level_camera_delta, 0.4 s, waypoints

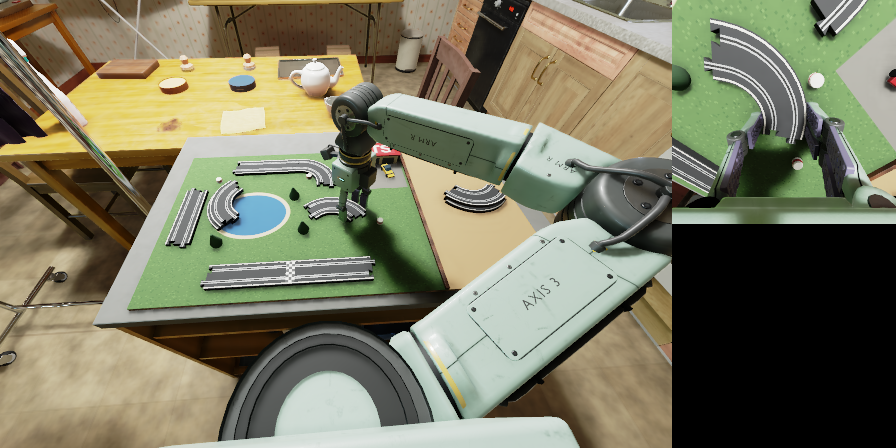R 38 463 412, 0 100 0, 65 0 76, 53. Base. Head -4 52. Camera 1330, 0 79 61, 100 0 0

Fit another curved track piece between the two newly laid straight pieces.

R487467506500500500494 B500500500 E500500
